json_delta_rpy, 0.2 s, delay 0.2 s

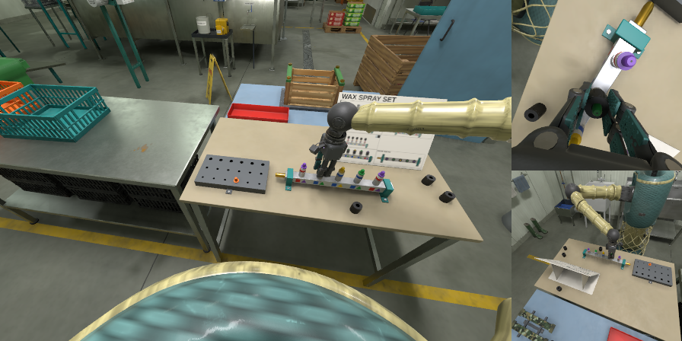R 665 -169 68, 0 0 -100, 97 23 0, 30. Base. Camera 129 11 619, 66 10 -74, 15 -99 0

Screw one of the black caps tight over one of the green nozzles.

{"arm": {"rotation": {"roll": 0.0, "pitch": 0.0, "yaw": -1.3}, "grip": 0.18}}
